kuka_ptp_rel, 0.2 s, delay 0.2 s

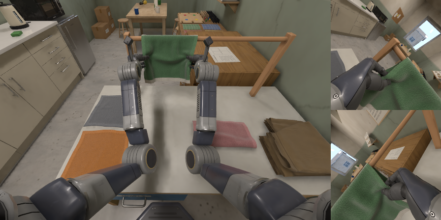R joints -21 50 21 77 -17 -50 87, 753 -122 1104, 78 58 -22, 55 -82 -16, 0, tips 15 42 124, 22 52 126, 2 49 125, -13 47 122, -28 49 109. L joints -30 54 34 75 -22 -47 81, 755 99 1104, 78 -59 -22, -56 -81 17, 0, tips 15 -39 125, 22 -52 126, 8 -51 126, -13 -47 122, -27 -49 109. Torso joints 559. Base. Head 0 48. Camera 114 0 1418, 67 0 -75, 0 -100 0

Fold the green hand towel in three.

L: PTP_REL {A1 -0.08, A2 -0.02, A3 -0.01, A4 0.14, A5 -0.06, A6 -0.10, A7 0.04}
